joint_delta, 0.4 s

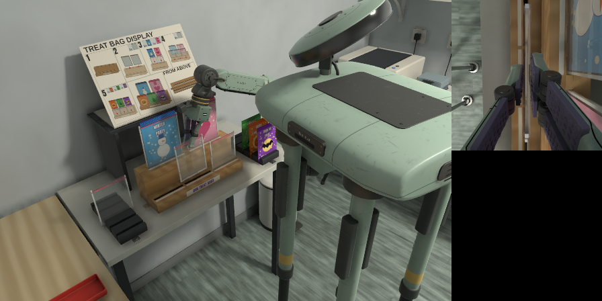R joints 35 97 -62 118 -64 88 -13, 557 246 204, -8 38 -92, 98 21 0, 7. Torso joints 611. Base. Camera -517 619 862, 77 -37 -53, -46 -88 -6

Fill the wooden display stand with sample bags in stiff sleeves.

R521485494512495506481493
